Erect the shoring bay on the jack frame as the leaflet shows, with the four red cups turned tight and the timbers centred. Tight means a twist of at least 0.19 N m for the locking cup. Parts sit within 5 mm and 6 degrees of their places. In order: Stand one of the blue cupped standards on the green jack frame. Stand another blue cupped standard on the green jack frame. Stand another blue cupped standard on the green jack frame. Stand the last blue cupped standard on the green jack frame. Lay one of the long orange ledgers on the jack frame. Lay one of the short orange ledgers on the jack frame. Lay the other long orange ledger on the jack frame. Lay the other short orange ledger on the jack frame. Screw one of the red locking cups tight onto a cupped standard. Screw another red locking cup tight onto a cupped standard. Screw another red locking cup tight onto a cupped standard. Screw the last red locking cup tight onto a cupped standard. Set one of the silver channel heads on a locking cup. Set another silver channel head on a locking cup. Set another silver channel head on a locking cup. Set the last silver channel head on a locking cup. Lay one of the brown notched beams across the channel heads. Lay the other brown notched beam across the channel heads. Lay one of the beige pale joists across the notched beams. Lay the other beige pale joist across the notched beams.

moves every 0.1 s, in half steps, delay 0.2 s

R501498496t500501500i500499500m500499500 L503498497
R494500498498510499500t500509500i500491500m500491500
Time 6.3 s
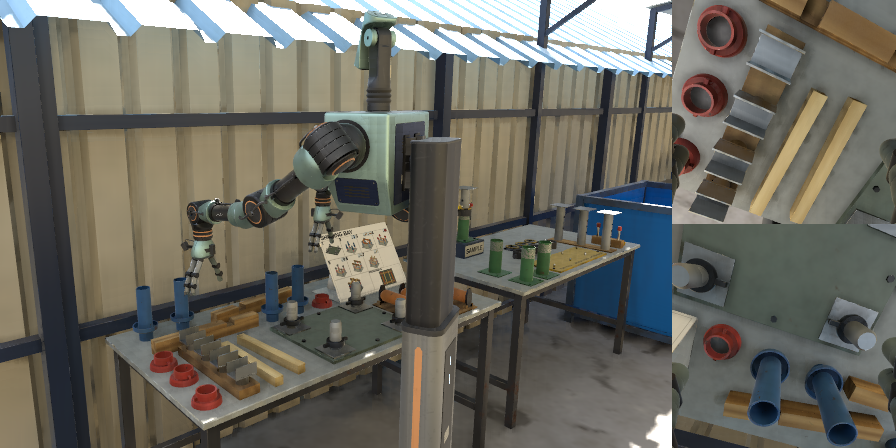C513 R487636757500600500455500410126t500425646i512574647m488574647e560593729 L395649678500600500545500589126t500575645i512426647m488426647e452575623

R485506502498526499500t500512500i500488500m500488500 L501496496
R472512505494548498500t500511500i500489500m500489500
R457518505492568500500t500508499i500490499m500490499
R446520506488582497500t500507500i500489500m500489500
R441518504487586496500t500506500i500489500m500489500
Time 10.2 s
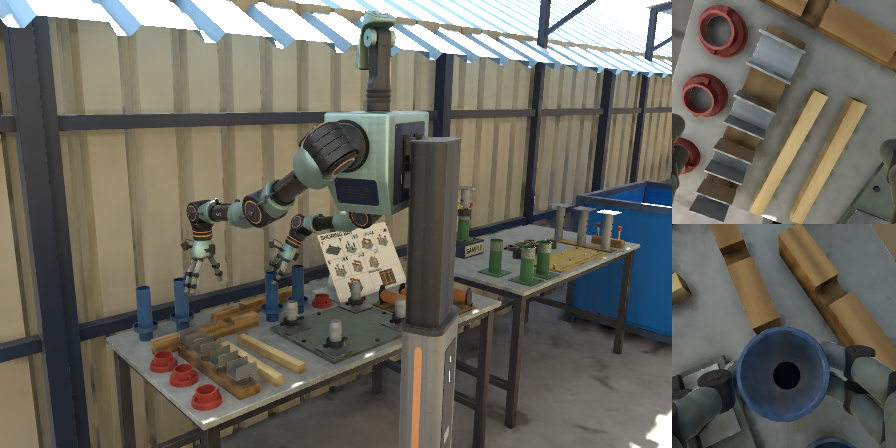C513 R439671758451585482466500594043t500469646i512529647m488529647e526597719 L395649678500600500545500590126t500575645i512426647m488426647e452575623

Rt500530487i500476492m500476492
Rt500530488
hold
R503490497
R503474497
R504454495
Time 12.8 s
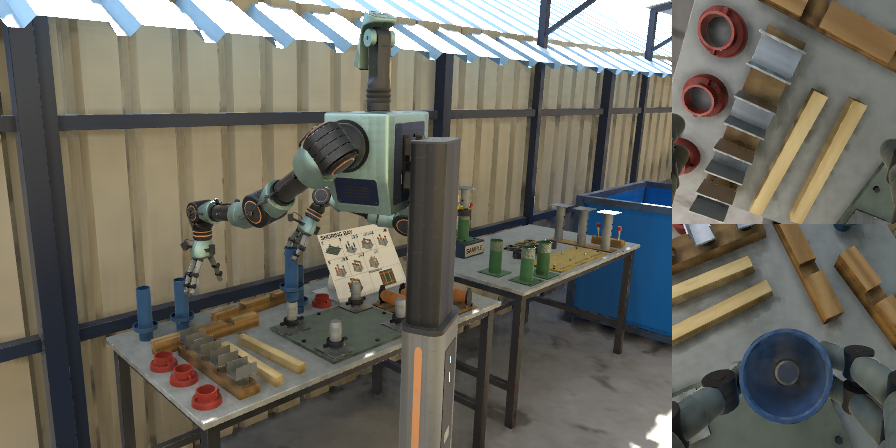C513 R460640732453587483465500594039t500472645i512528646m488529646e562602715 L395649678500600500545500590126t500575645i512426647m488426647e452575623

R503508497
R503508497
R503510497
hold
R503496497
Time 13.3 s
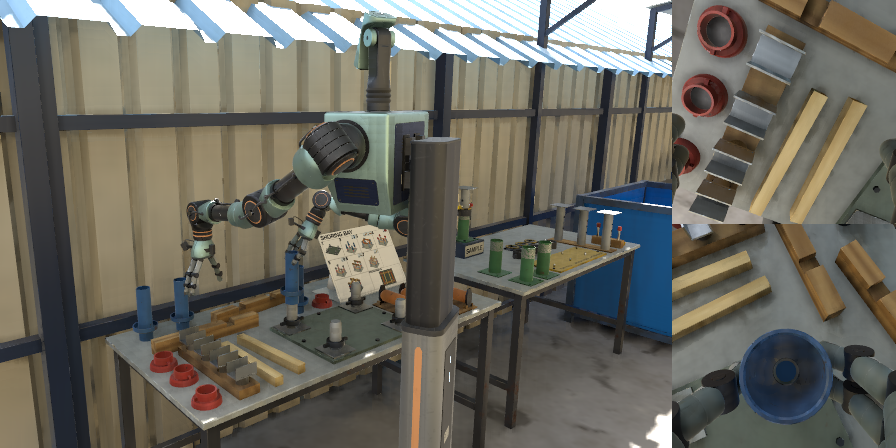C513 R461644732453587483465500594039t500472645i512528646m488529647e563603713 L395649678500600500545500590126t500575645i512426647m488426647e452575623

hold
hold
R502512494502500499500
R502534494
R500544494
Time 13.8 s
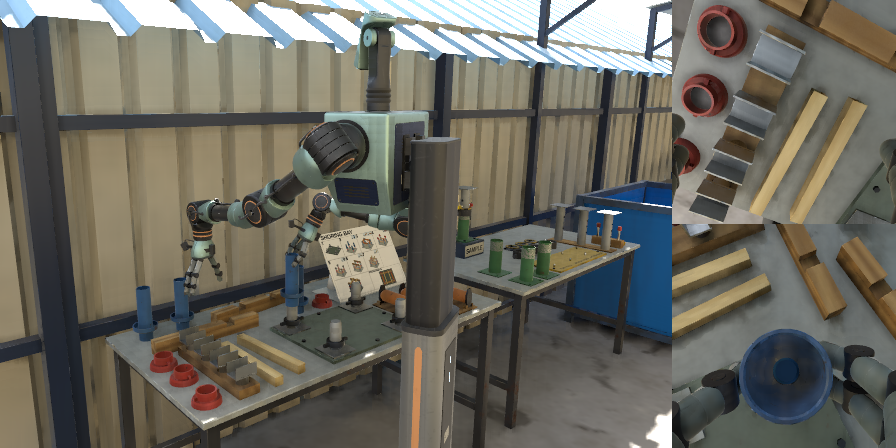C513 R461646732453587483465500594039t500472645i512528646m488529646e563603713 L395649678500600500545500590126t500575645i512426647m488426647e452575623

R499548496502500499500t500523492i500481494m500481495
R499536496t500508498i500493499m500494499
R502520494t500499500i500501500m500501500
R501502496t500498500i500502500m500502500
R505500497501500498500t500497500i500503500m500503500
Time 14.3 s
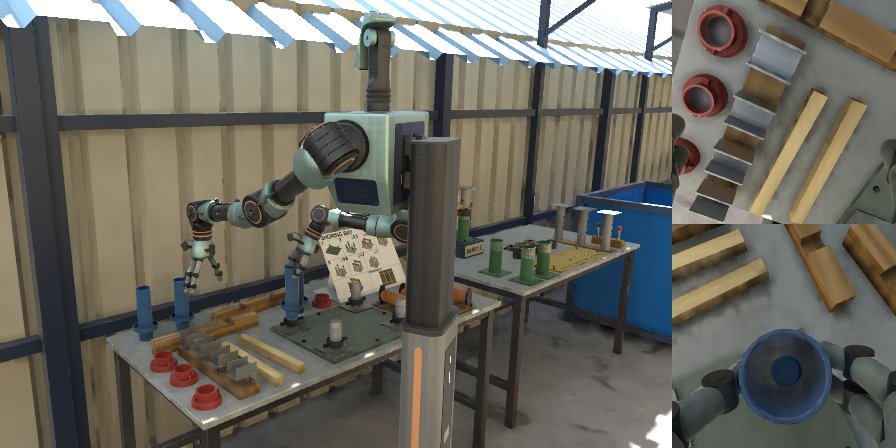C513 R460658731454587484465499594040t500471645i512528647m488529647e560606706 L395649678500600500545500590126t500575645i512426647m488426647e452575623

Rt500497500i500503500m500503500
Rm500503500
Ri500502500m500502500
Rt500499500
R501484496t500493500i500507500m500506500
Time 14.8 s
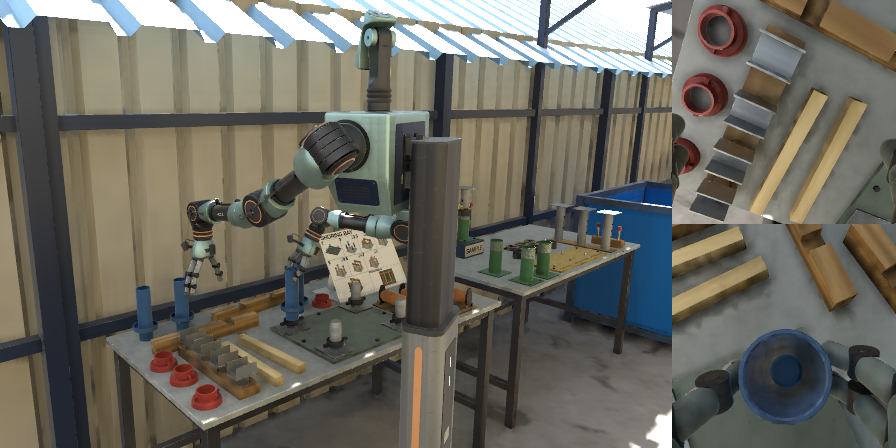C513 R460659731454588485465498594048t500467645i512532647m488533647e559607706 L395649678500600500545500589126t500575645i512426647m488426647e452575623

R501462496
R501440502
R503428511500502500500
R503434534499506502500
R504452568499512502500
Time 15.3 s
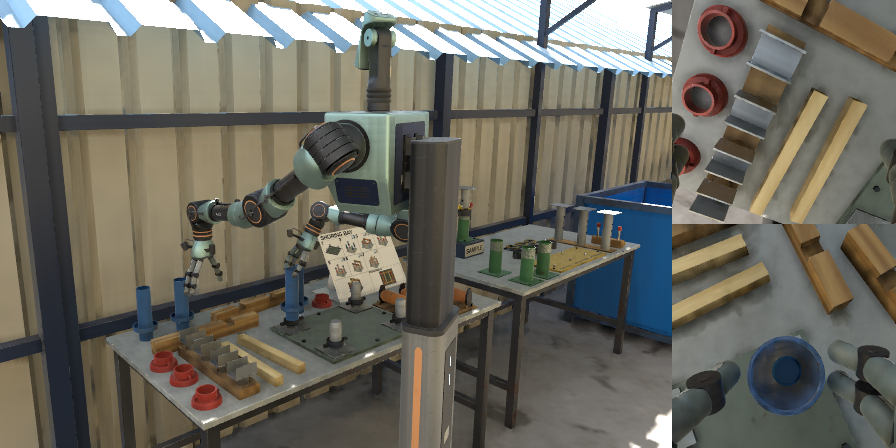C513 R460652732454588485465499594060t500461645i512538647m488538647e560605709 L395649677500600500545500590126t500575645i512426647m488426647e452575623

R505476593498518501500
R505492601497520503500
R506504605499520504500
R506512605501518504500
R508520600501518502500
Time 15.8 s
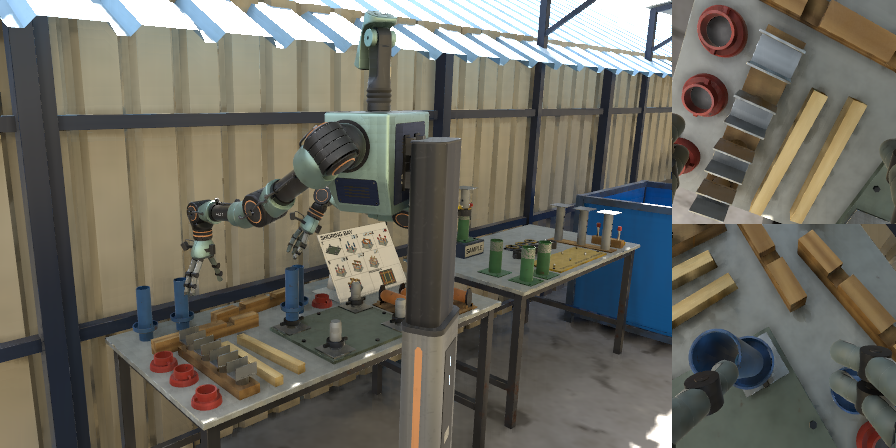C513 R461642751452587489477500597062t500460645i512539647m488539647e562596724 L395649678500600500545500590126t500575645i512426647m488426647e452575623

R507532593501518502500
R504542574499516502500
R503546542
R502536517502504501500
R502514501
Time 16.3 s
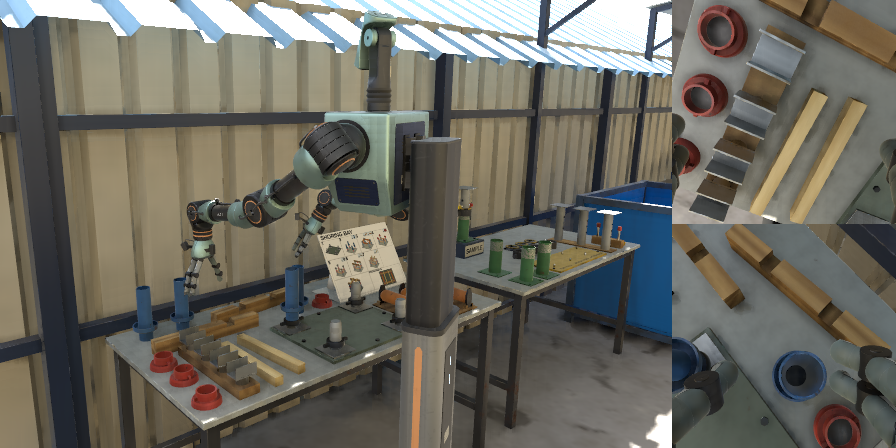C513 R462650777448586496493501600062t500460645i512539647m488539647e556592731 L395649678500600500545500589126t500575645i512426647m488426647e452575623

hold
hold
R501498498
hold
hold
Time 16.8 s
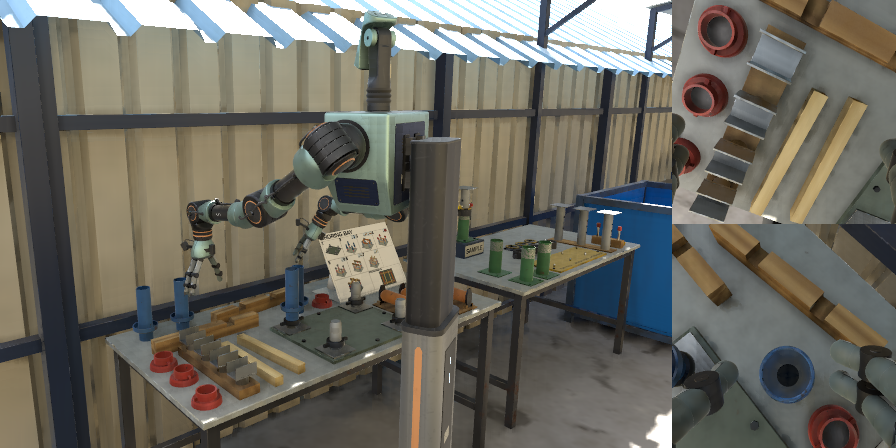C513 R463655779448585497495500600062t500460645i512539647m488539647e554593730 L395649677500600500545500590126t500575645i512426647m488426647e452575623

hold
R501512496
R501530496
R501550498
R501560498t500504500i500496500m500496500
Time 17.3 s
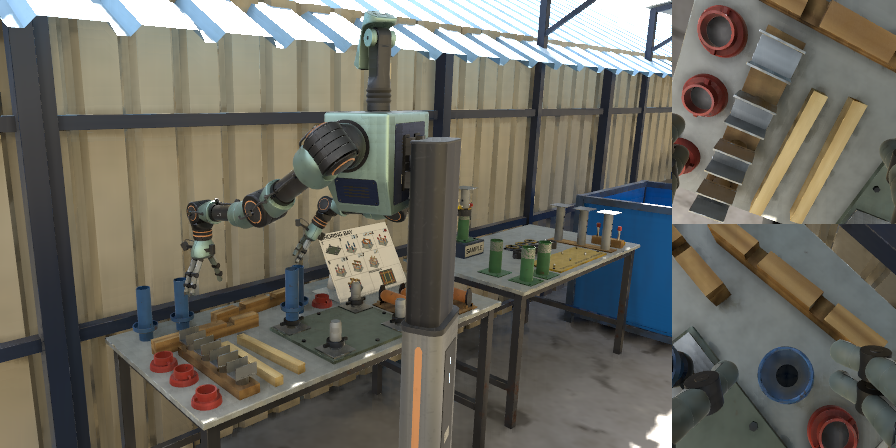C513 R462656779448585497495500600062t500460645i512539647m488539647e553594729 L395649678500600500545500590126t500575645i512426647m488426647e452575623

R501554498t500505500i500495500m500495500
R501540496i500495500
R501518496t500505500i500495500m500495500
R503504497t500505500i500495500m500495500
Ri500495500m500495500
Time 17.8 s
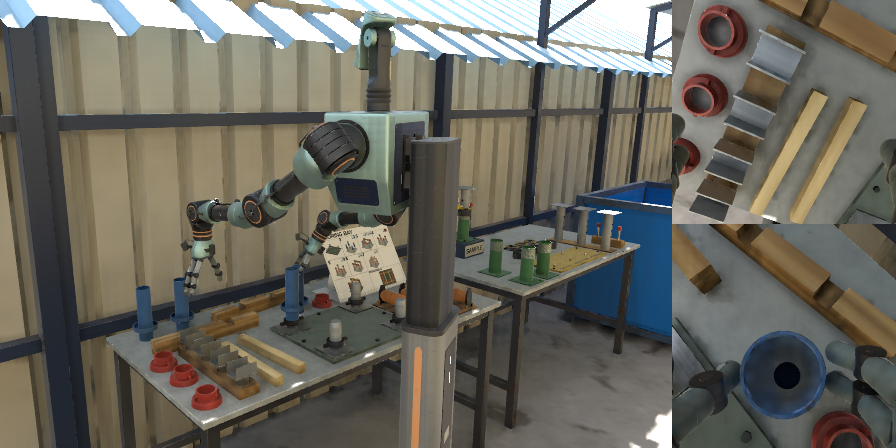C513 R462670780448585497494500600054t500464645i512535647m488535647e546596726 L395649678500600500545500590126t500575645i512426647m488426647e452575623

Rt500505500i500495500m500495500
R501496498t500505500i500495500m500494500
Rt500499500i500495500m500494500
Rt500501500i500499500m500499500
Rt500512497i500492498m500491498
R501494496t500525492i500484495m500483495
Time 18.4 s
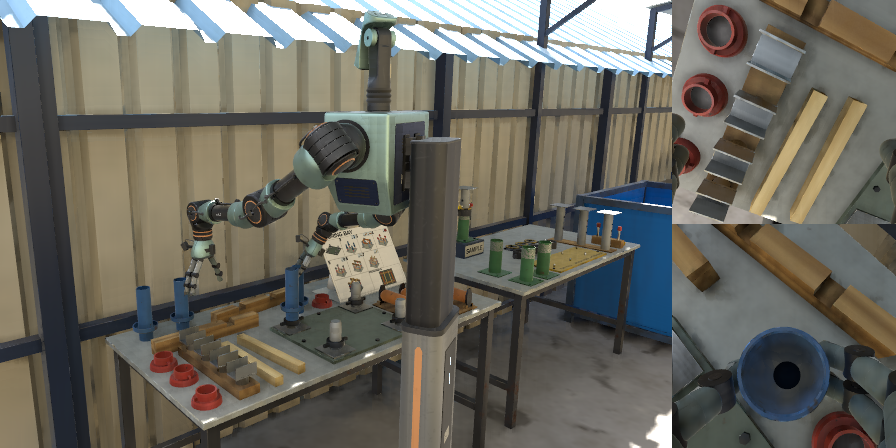C513 R462671780448585497495500600043t500468646i512528647m488529647e546596726 L395649678500600500545500589126t500575645i512426647m488426647e452575623

R501478496t500532487i500477492m500476492
R504458495499498502500t500530488
R512432478501488502500t500530488i500476492m500474491
R529414456502476501500
R544408431500462500500
R552408417501452498500
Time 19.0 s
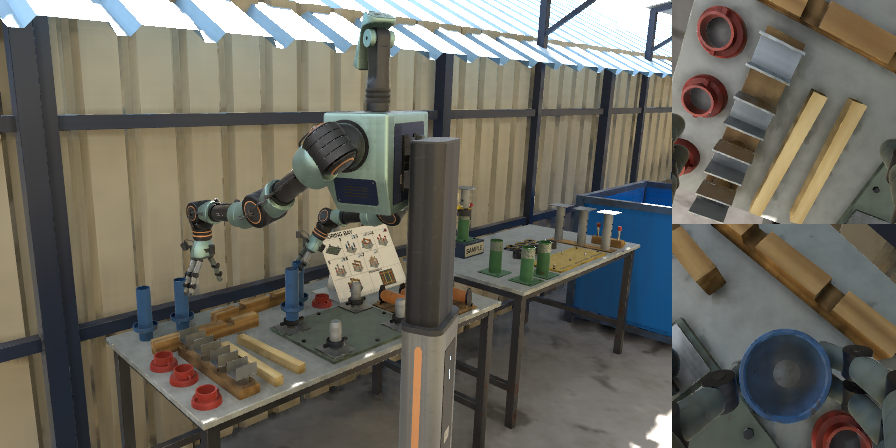C513 R463665778448585496491500600039t500472645i512527647m488529647e551596727 L395649678500600500545500590126t500575645i512426647m488426647e452575623

R555414407501444498500
R554420403500442500500
R553428398498442499500
R551434398499442498500
R546444403498446499500
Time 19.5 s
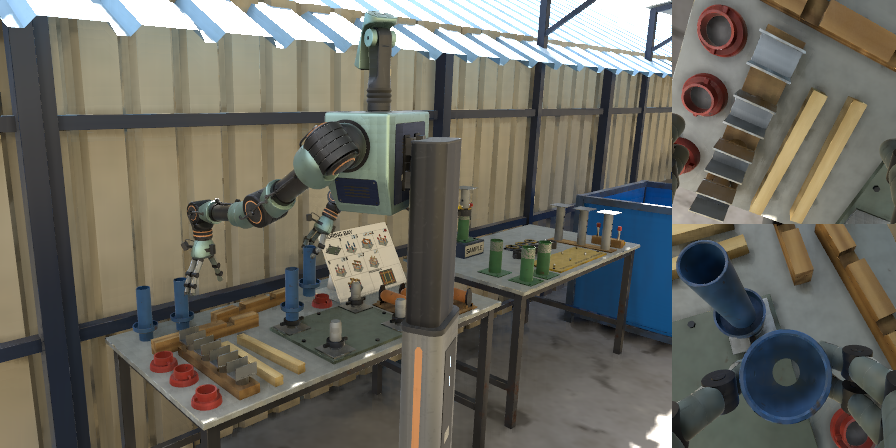C513 R477644756456586476450499587039t500472645i512527647m488528647e573585734 L395649678500600500545500589126t500575645i512426647m488426647e452575623

R539452411498454499500
R531462434500466500500
R521472454500474500500
R511482476
hold
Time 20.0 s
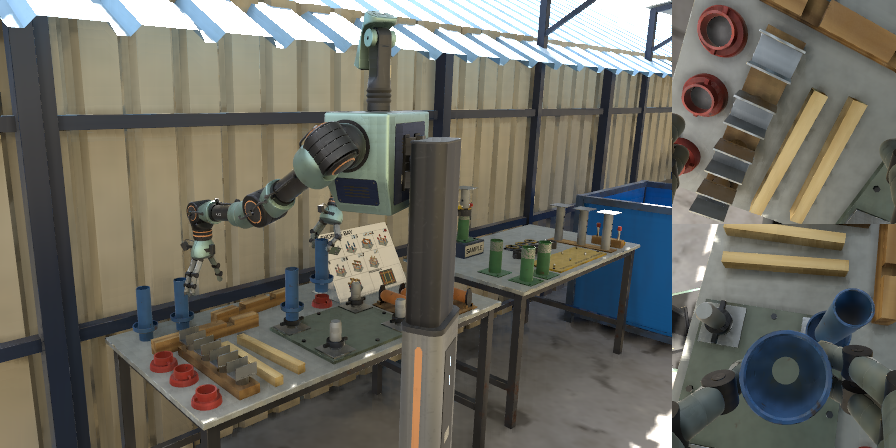C513 R488631732471587459418500557039t500472645i512527647m488528647e582572739 L395649678500600500545500590126t500575645i512426647m488426647e452575623

hold
hold
B501499499
B506496491
B517488477
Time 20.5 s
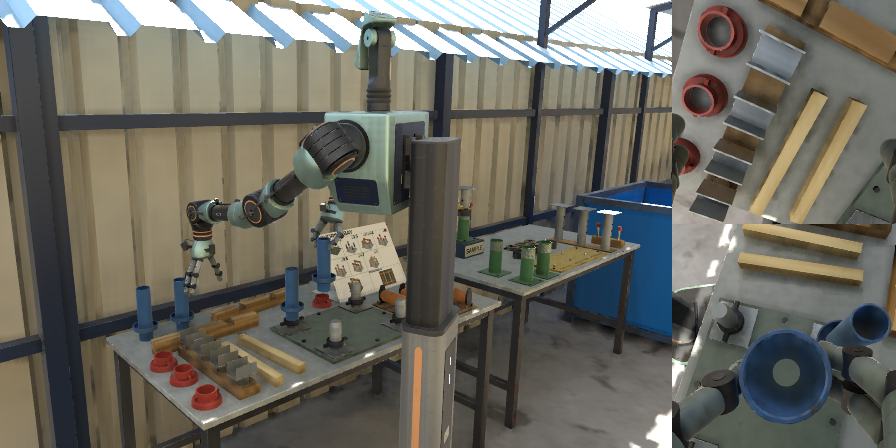C513 R489630730474587457415500552039t500472645i512527647m488528647e583571740 L395649678500600500545500590126t500575645i512426647m488426647e452575623

B529479461
B538471448
B544466439
B548463433
B547464434
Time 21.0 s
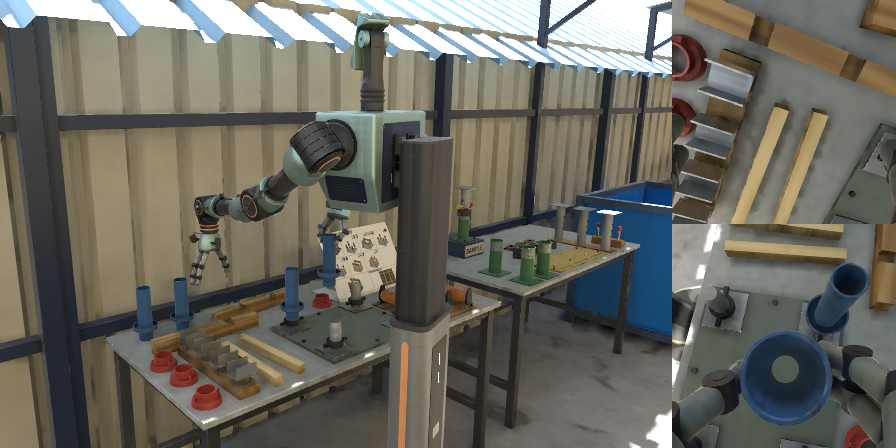C513 R495630745469587461421500561039t500472645i512527647m488528647e589572746 L396648703500600500554500584126t500575645i512426647m488426647e446574644

B543466439
B535472449
R504488487 B526480462
B515489478
hold
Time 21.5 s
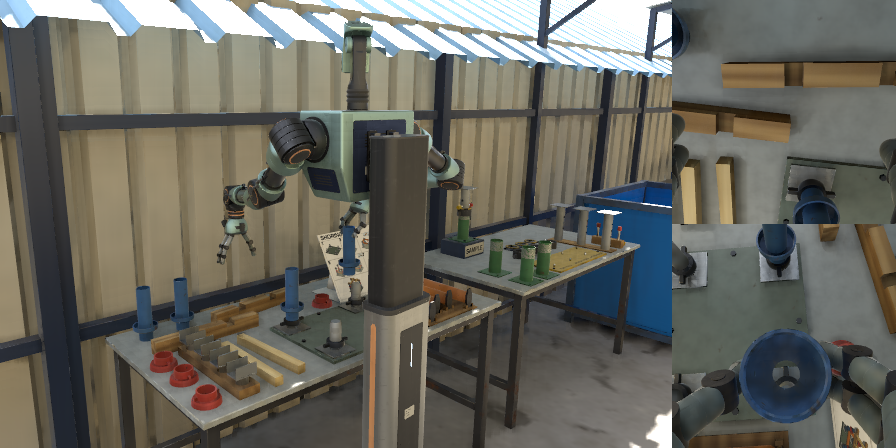C513 R514631782461587468437500578039t500472645i512527647m488528647e606570759 L409649763500600499572500570126t500575645i512426647m488426647e445576692

hold
hold
hold
hold
hold
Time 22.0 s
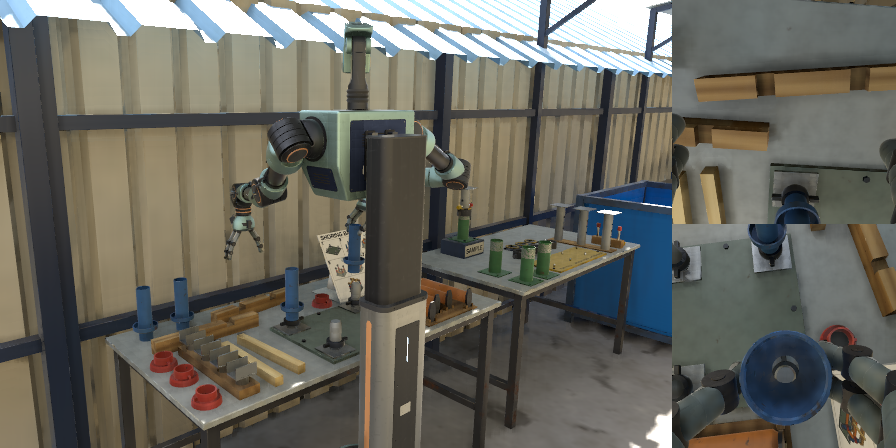C513 R518630784460587470440500580039t500472645i512527647m488528647e610571760 L412649770500600500574500567126t500575645i512426647m488426647e445576699

hold
hold
hold
hold
R507510491502500499500
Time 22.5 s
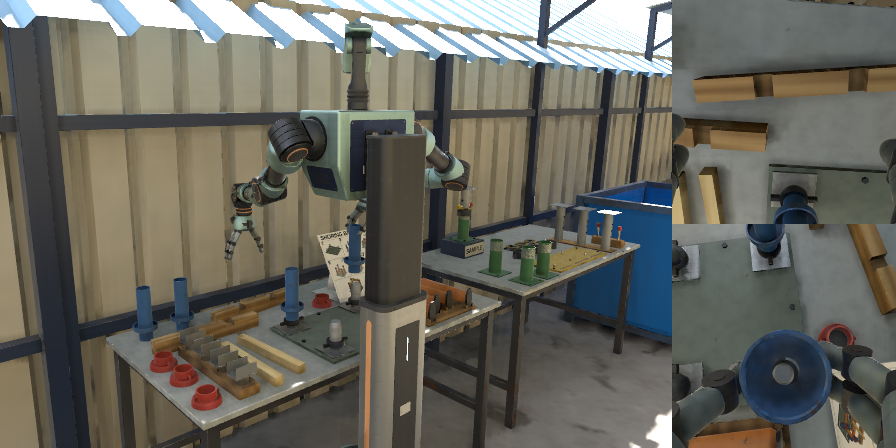C513 R519630786460587470440500580039t500472645i512527647m488528647e609571760 L412649772500600500574500567126t500575645i512426647m488426647e445575700

R511528489504498499500
R510536488
R506534493
R502520494
hold
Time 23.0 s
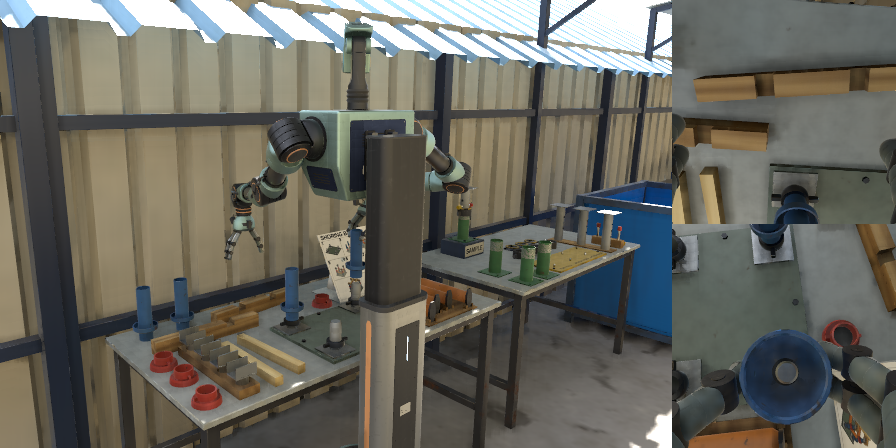C513 R520636784461587471439499579039t500472645i512527647m488528647e609574757 L412649771500600500574500567126t500575645i512426647m488426647e445575700

hold
hold
R502496501
R503498503
R501500502
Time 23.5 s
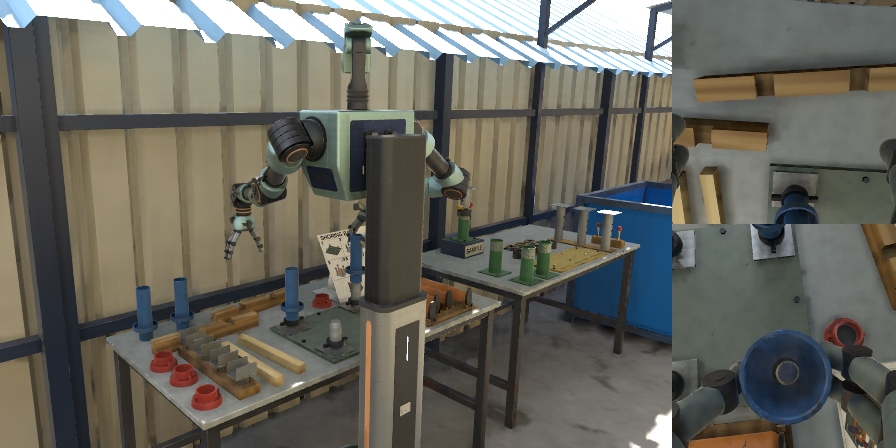C513 R520640783461587471439499579039t500472645i512527647m488528647e608578755 L412649771500600500574500567126t500575645i512426647m488426647e445575700

R501502498
R501504496
R501506496
R501508496
R501510496
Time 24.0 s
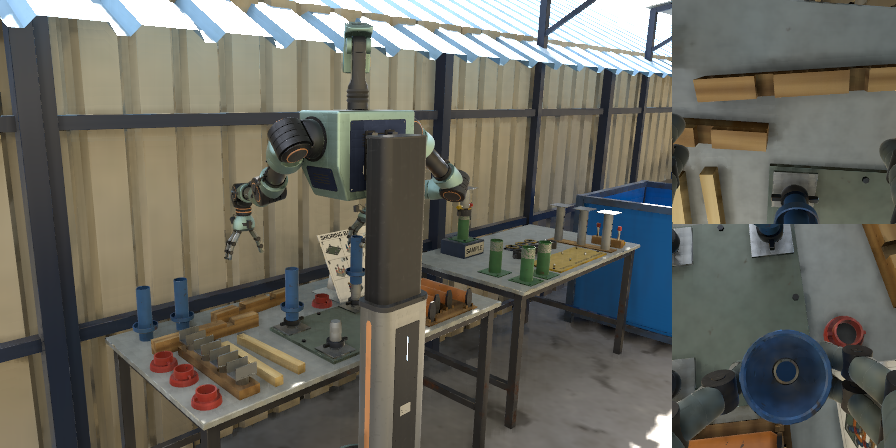C513 R520642784461587471439499579039t500472645i512527647m488528647e607580754 L412649771500600500574500567126t500575645i512426647m488426647e445575700

R501504496
hold
hold
R501514496
R501534496
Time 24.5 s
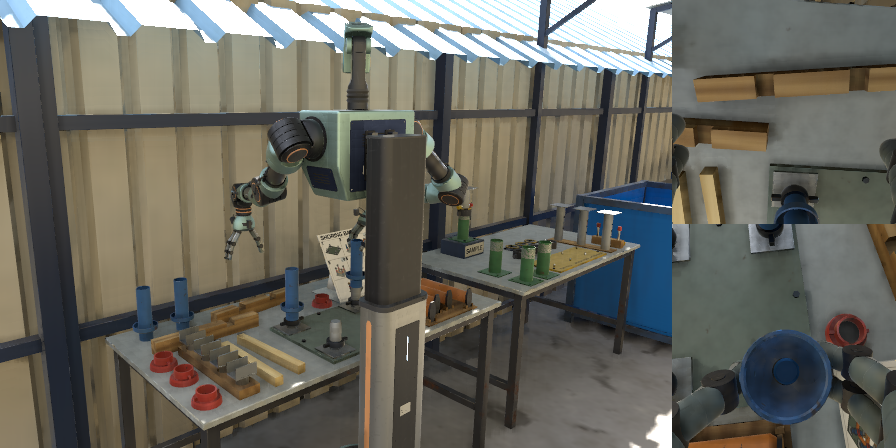C513 R520645784461587471439499579039t500472645i512527647m488528647e605583752 L412649771500600500574500567126t500575645i512426647m488426647e445575700

R499544496
R499548496502500499500t500522493i500482495m500480494
R499538496t500508498i500494498m500493498
R499520496t500499500i500501500m500501500
R501504496t500498500i500502500m500502500
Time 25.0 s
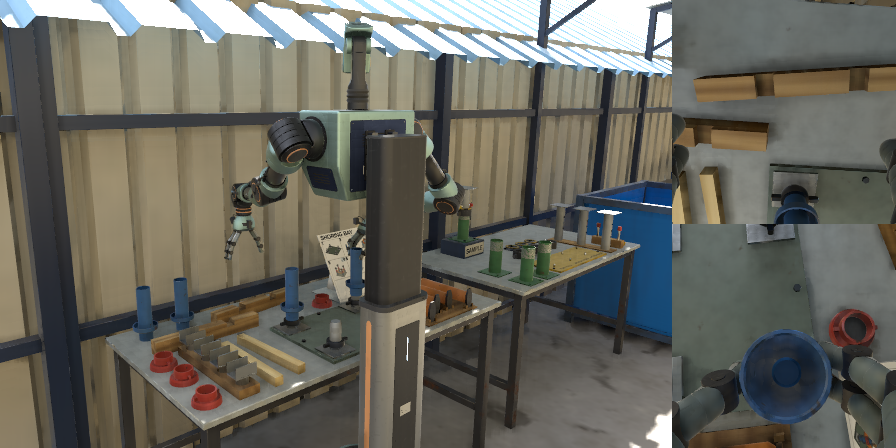C513 R520656784461588472439499579039t500472645i512527647m488528647e600591746 L412649771500600500574500567126t500575645i512426647m488426647e445575700

R503500497t500497500i500503500m500503500
Rt500497500i500504500m500504500
Rt500497500
Ri500503500m500503500
Rm500501500
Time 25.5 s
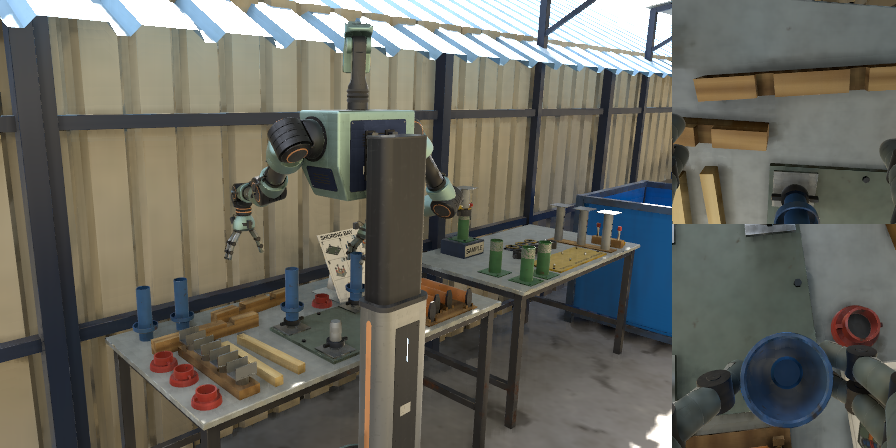C513 R520659784461588472439498579046t500468645i512530647m488532647e598593745 L412649771500600500574500567126t500575645i512426647m488426647e445575700

R501486496t500494500i500507500m500506500 L490496491502500501500t500492500i500509500m500509500
R501466496 L470496479505500504500t500488500i500512500m500512500
R500442500500504500500 L442494461510500507500t500488500i500511500m500511500
R498420506500510500500 L416494444515500513500t500491499i500511499m500511499
R493410517500524500500 L398492432520502518500t500493500i500511500m500511500
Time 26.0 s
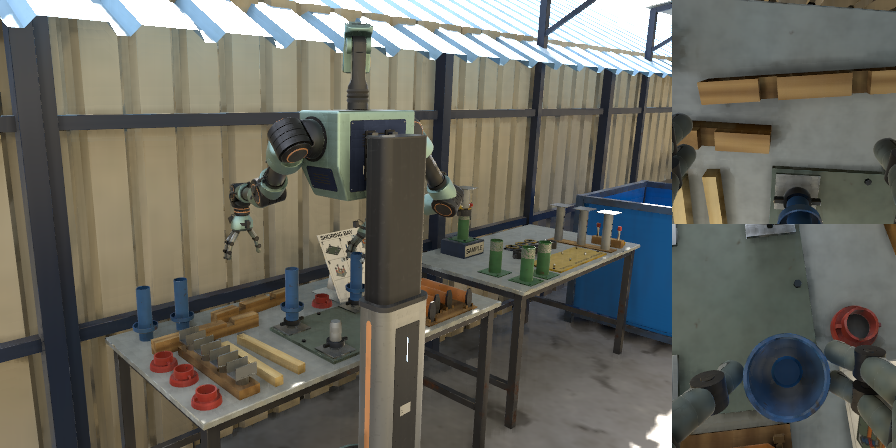C513 R520656784461588472439498579057t500463645i512537647m488537647e600591746 L409648770499600502574500567118t500569646i512433647m488433647e445577698

R485410537500548500500t500499501 L389492422523502521500t500494500i500511500m500511500
R479422552500564500500 L391492420525500523500t500494500i500512500m500512500
R477432560498570499500t500499500 L390494418526500526500t500493500i500512500m500512500
R478442558498570499500 L395502421529500524500t500493500i500512500m500512500
R478444558500570500500 L399516424527500524500t500492500i500505500m500505500
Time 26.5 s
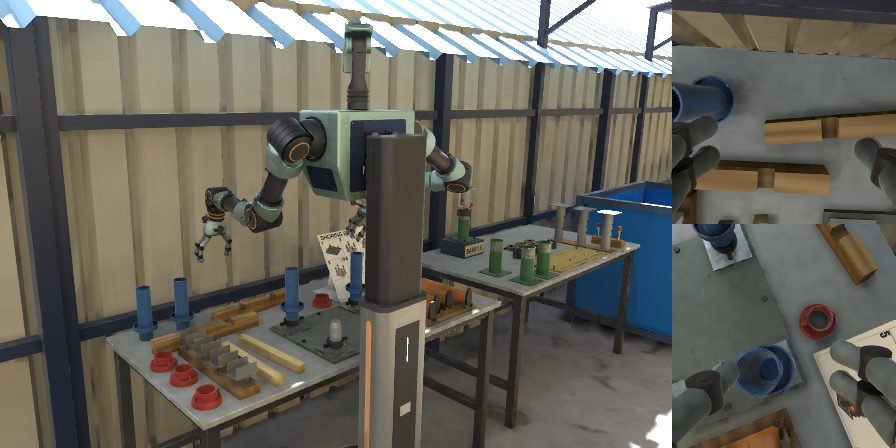C513 R517634792455588486468498595062t500460646i512539647m488539647e611570759 L382647752483596520575500566090t500557646i512449647m488449647e442595678

R481444555500570500500 L420528438522500518500t500491500i500504500m500504500
R485444554501570502500 L454538464513500512500t500491500i500502500m500502500
R491440556503572505500 L478536482t500501500i500503500m500503500
R498438551502570507500 L495518495501500502500t500492499i500511499m500511499
R502442546502564507500 Lt500499500i500501500m500501500
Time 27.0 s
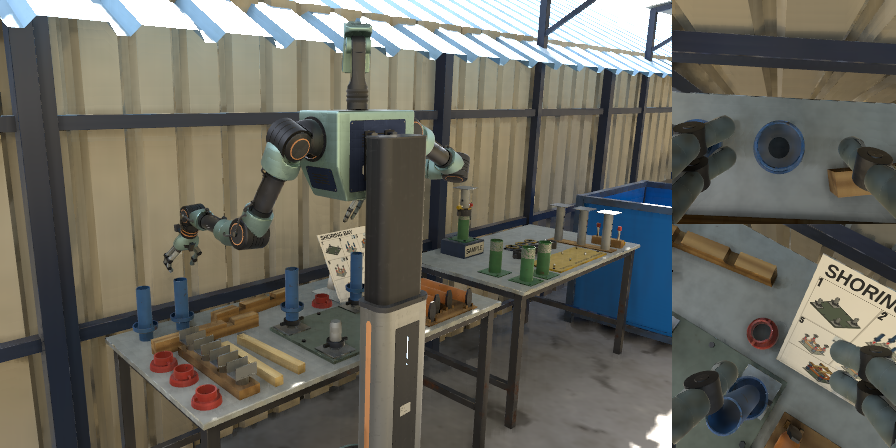C513 R512619809456588516532499595062t500460645i512539647m488539647e609565765 L359652736466586539575500566068t500545646i512460647m488460647e435602657

R502456532503548505500 Lt500488499i500507499m500507499
R500470516503530503500 Lt500499500i500495500m500495500
R501484504504514501500
hold
R501498496500500500500
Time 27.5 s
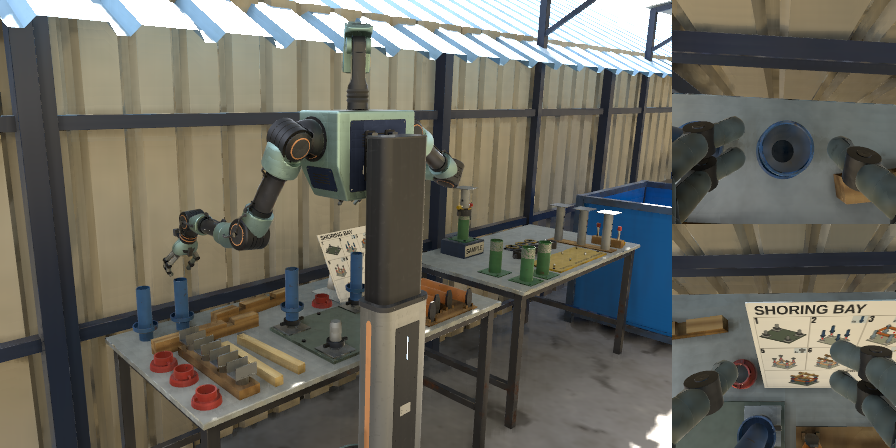C513 R511606821465586538573500568062t500460645i512539647m488539647e603571767 L358655736465585539575500566054t500537645i512466646m488466646e435603656

hold
hold
hold
R503498497
R503500497 L499496496
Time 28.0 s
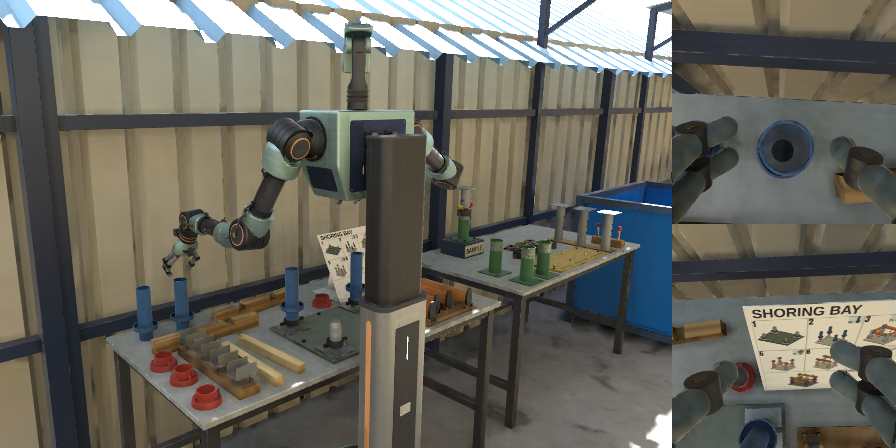C513 R511606821465586539574500567062t500460645i512539647m488539647e603571767 L358655736465585539575500566062t500540645i512461646m488461646e435603656

hold
hold
hold
L502514501
L502532501
L502552501
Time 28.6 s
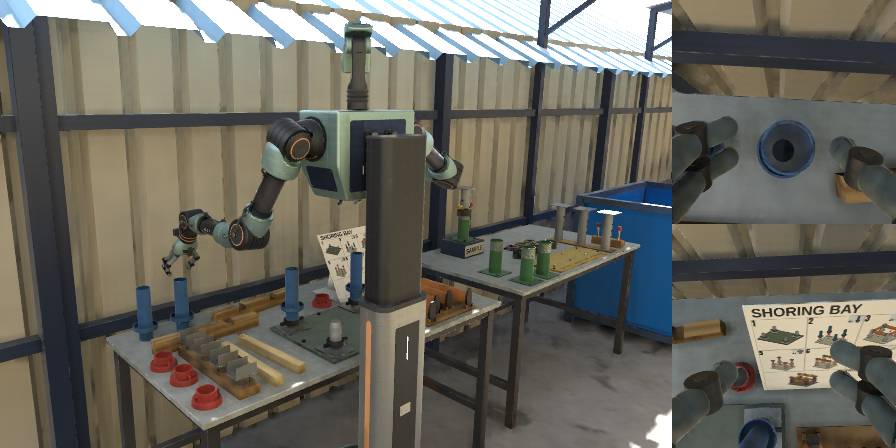C513 R511606821465586539574500567062t500460645i512539647m488539647e603571767 L358654736465585539575500566062t500540645i512461646m488461646e435603656

L502562501t500496500i500504500m500504500
L500556500t500495500i500505500m500505500
L501540498t500495500
L501522496t500495500i500505500m500505500
Lt500495500i500505500m500505500
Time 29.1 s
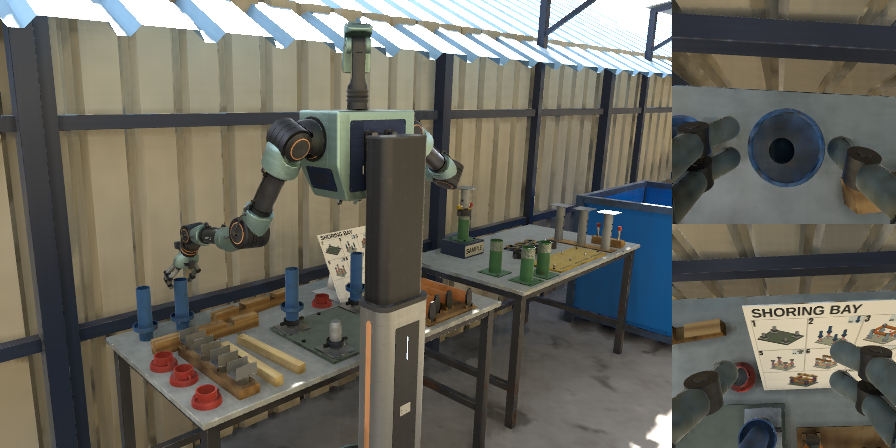C513 R511606821465586539574500567062t500460645i512539647m488539647e603571767 L358668737465585539575500566057t500538645i512463646m488463646e434602659

Lt500495500i500505500m500505500
Lt500499500i500505500m500505500
L501498498t500501500i500505500m500505500
Lt500501500i500505500m500505500
Li500505500m500505500
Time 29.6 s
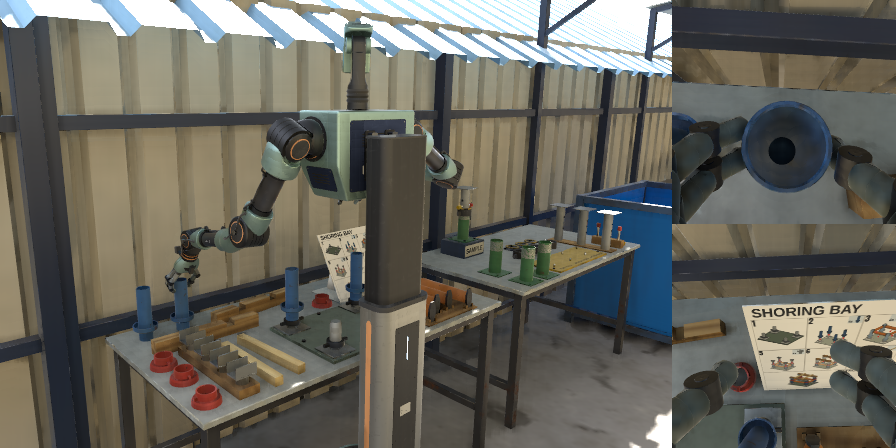C513 R511606821465586539574500567062t500460645i512539647m488539647e603571767 L359671737465585539575500566045t500532646i512470646m488470646e434601659

Li500501500m500499500
Lt500488497i500507498m500507498
Lt500476493i500515495m500515495
Lt500468488i500522492m500523492
L501494498t500471489
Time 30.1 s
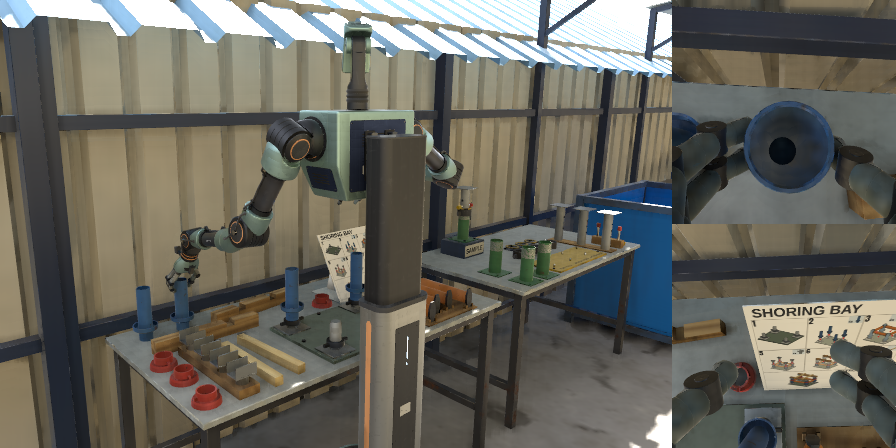C513 R511606821465586539574500567062t500460645i512539647m488539647e603571767 L358671736465585539575500566042t500532645i512474646m488473646e434601660

L501478496t500471489i500523492m500524492
L504458495
L515438490502502501500
L539426478502506501500
L564420464500510500500
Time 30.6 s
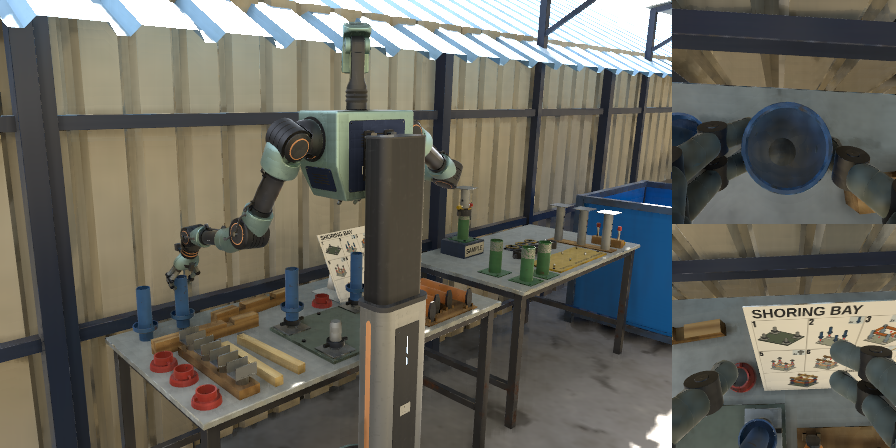C513 R511606821466586538574500567062t500460645i512539647m488539647e603571767 L359667736466585539575500566039t500530645i512475646m488474646e435602658

L581418454500514500500
L593422449500516500500
L600424447500516500500
L602426445500518500500
L602430445499518498500
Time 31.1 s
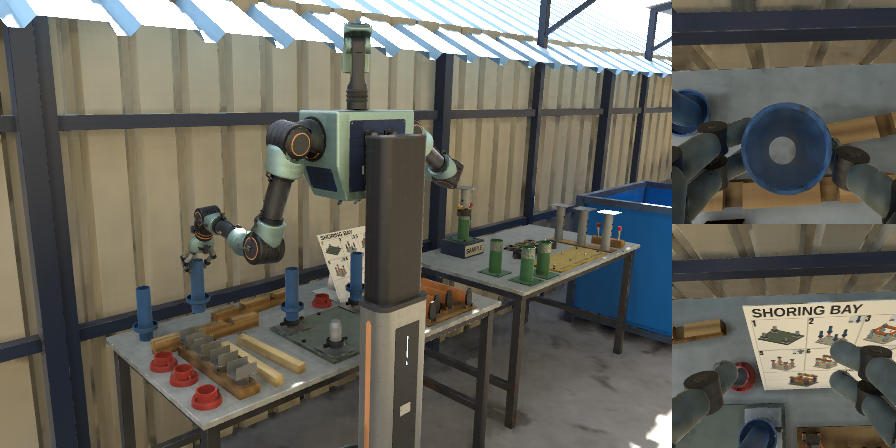C513 R511606821465586539574500567062t500460645i512539647m488539647e603571767 L379648725470586542582500557039t500530645i512475646m488474646e447610644

L595438449499516498500
L585444457501514498500
L565456466500512500500
L544470477500508500500
L522482487
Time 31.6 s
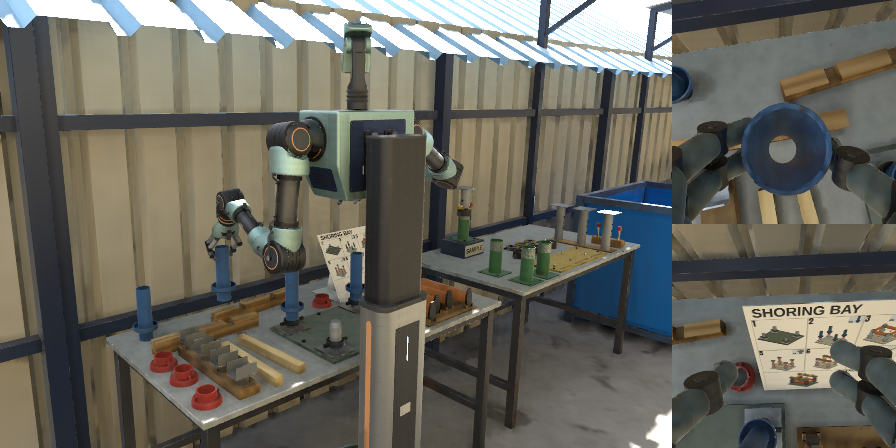C513 R511606821465586539574500567062t500460645i512539647m488539647e603571767 L404632712477586545589500545039t500530645i512475646m488474646e463612630

hold
hold
hold
hold
B496497500
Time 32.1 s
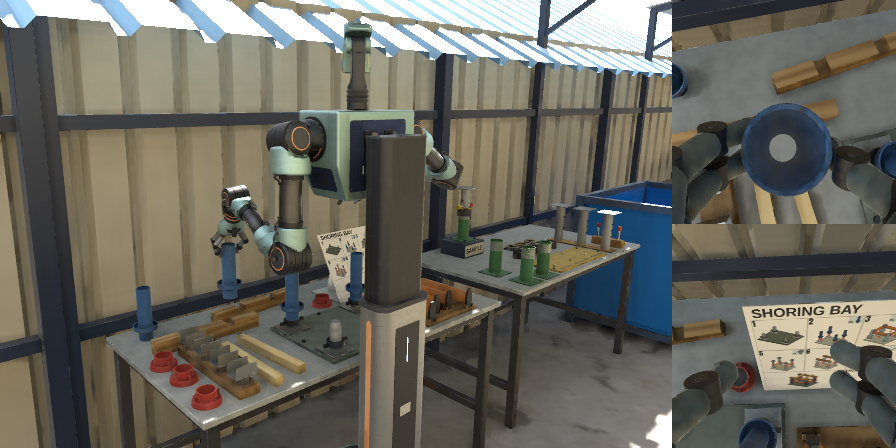C513 R511606821465586539574500567062t500460645i512539647m488539647e603571767 L408630711478586545590500543039t500530645i512475646m488474646e468612628

B489493500
B479488500
B471483499
B463477499
B456473499
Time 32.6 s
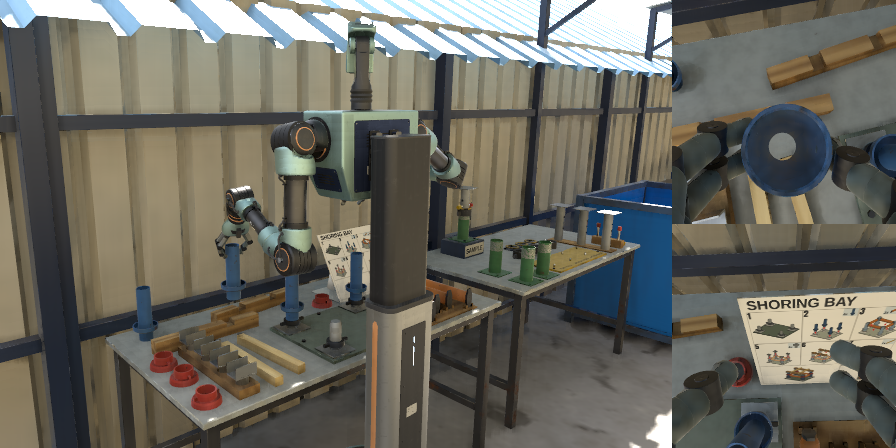C513 R517607819466586538574500567062t500460645i512539647m488539647e608571765 L413631709479587545590500543039t500530645i512475646m488474646e473612626

L507492498 B450470499
B447468499
B444465499
B443465499
B440464499
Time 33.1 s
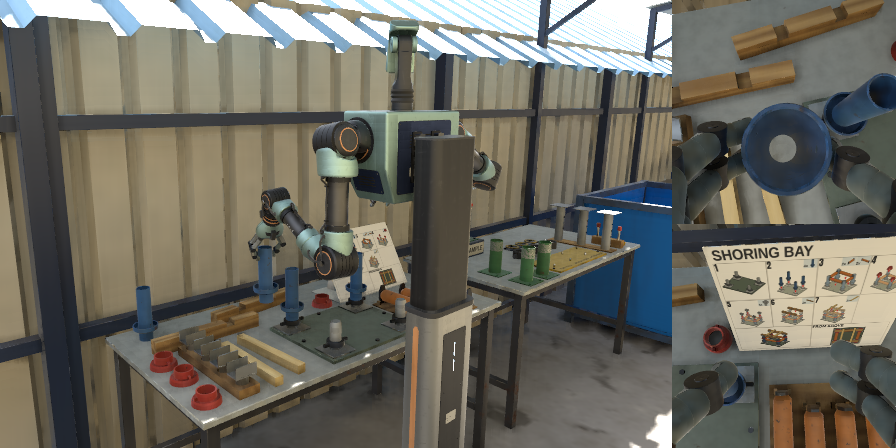C513 R547606810466586539575500567062t500460645i512539647m488539647e636571757 L444630700478586546590500543039t500530645i512475646m488474646e500612618

B442465499
B446467499
B449469499
B455473499
B461477499
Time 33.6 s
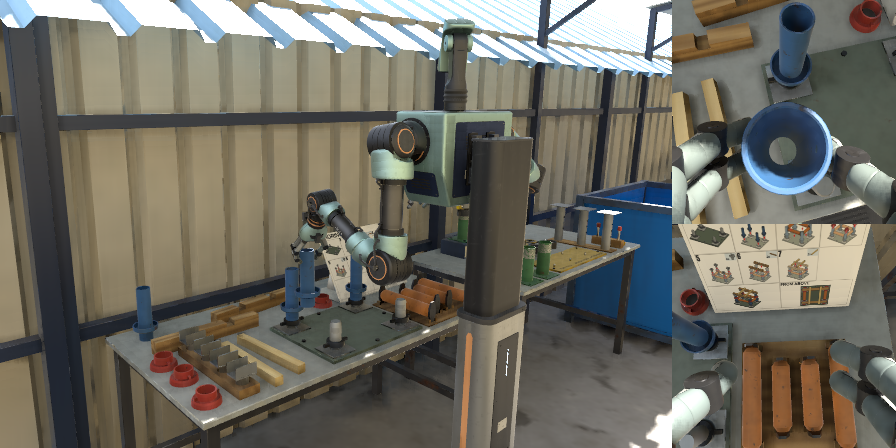C513 R583606800465585539575500566062t500460645i512539647m488539647e671571746 L479630690478586546591500542039t500530645i512475646m488474646e534612608

B468481499
B476485500
B486491500
B494496500
hold
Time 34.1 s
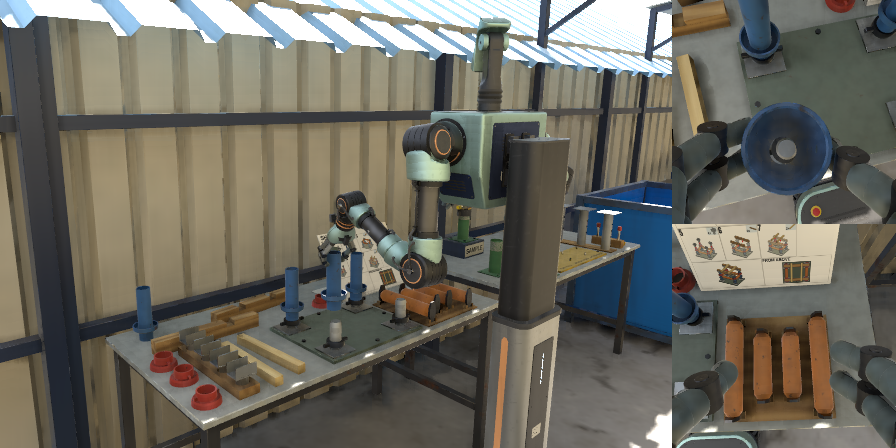C513 R603606794465585539575500566062t500460645i512539647m488539647e692572739 L499630684478586546591500542039t500530645i512475646m488474646e555612602

hold
hold
R505496495
hold
hold
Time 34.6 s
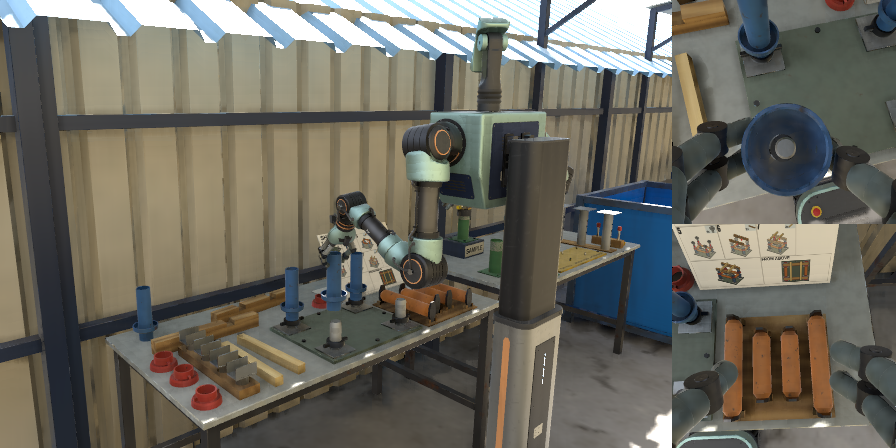C513 R602607794466586539575500566062t500460645i512539647m488539647e694572738 L498631685479586546591500542039t500530645i512475646m488474646e557612602

hold
hold
hold
L502510501
L505528505501502502500
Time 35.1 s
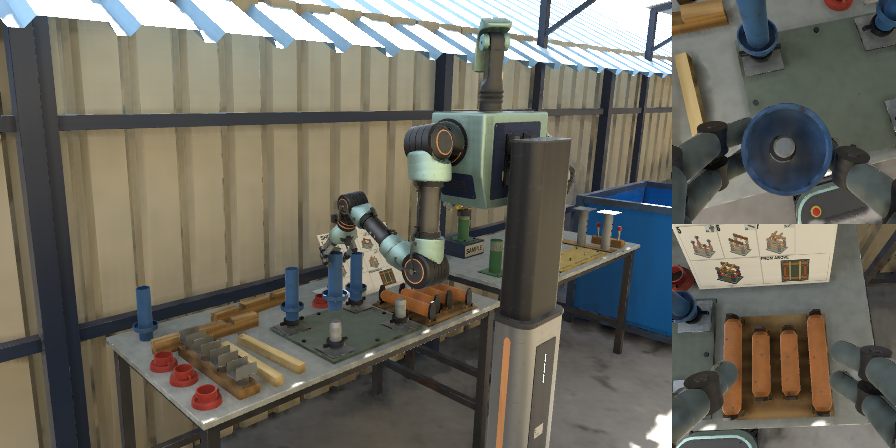C513 R603606794466586539575500566062t500460645i512539647m488539647e695571739 L499630684479586546591500542039t500530645i512475646m488474646e558612602

L505536504
L504534499
L503520497
hold
hold
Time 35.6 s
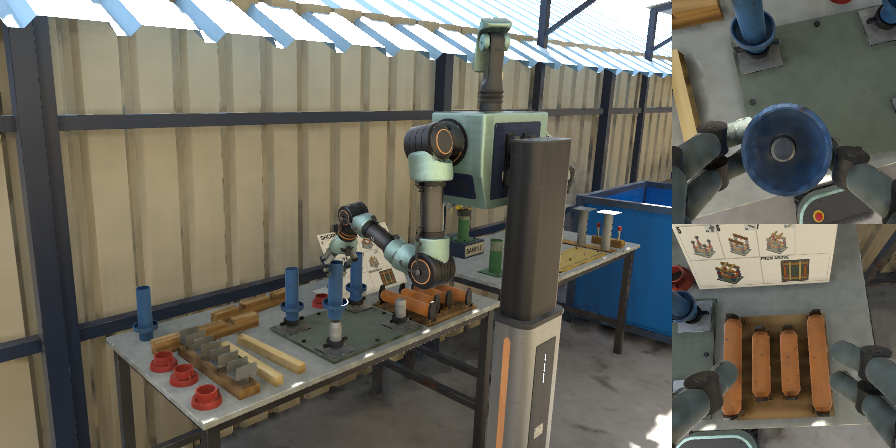C513 R603606794466586539575500566062t500460645i512539647m488539647e695571739 L499639686478586546591501541039t500530645i512475646m488474646e562612601

hold
hold
hold
hold
hold
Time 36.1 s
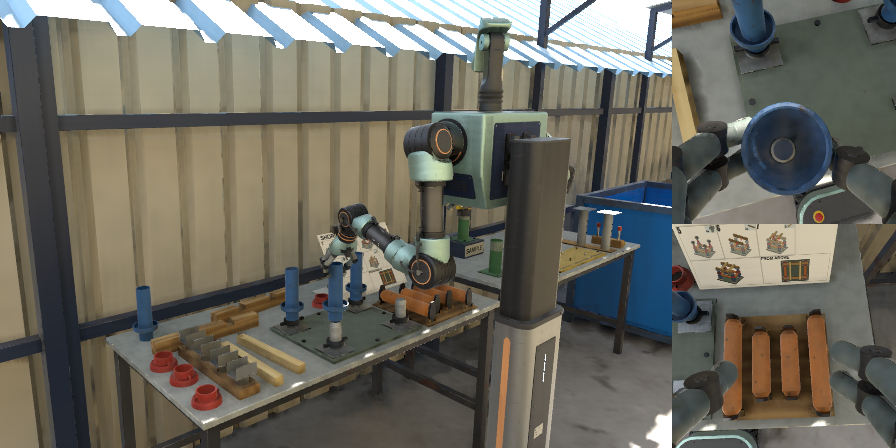C513 R603606794466586539575500566062t500460645i512539647m488539647e695571739 L499640686478586546591501541039t500530645i512475646m488474646e562612601

L503492497
hold
hold
hold
L501500496
